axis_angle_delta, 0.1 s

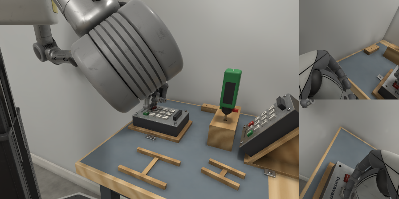R 389 -170 941, -13 -8 -99, 86 48 -15, 0, tips 19 44 121, 21 57 122, 7 47 77, -11 44 69. L 361 22 981, 4 -72 -69, -99 -13 9, 3, tips 17 -36 122, 18 -65 124, 7 -47 81, -11 -44 71. Base. Camera 123 -764 1230, 37 85 -36, 92 -40 1

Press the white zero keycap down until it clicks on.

right position: 0.2 0.0 -1.1; rotation: -0.43 0.90 -0.02 0.2; thumb: -0.1 -0.3 0.1; index: -0.2 0.3 0.1; middle: 0.0 0.0 0.4; ring: 0.0 0.0 0.2
left position: 0.2 0.1 -0.1; rotation: -0.03 0.97 0.26 0.1; gripper: 0.4; thumb: 0.0 0.1 0.0; index: 0.0 0.0 0.0; middle: 0.0 0.0 0.0; ring: 0.0 0.0 0.1
base: 0.0 0.0 0.0
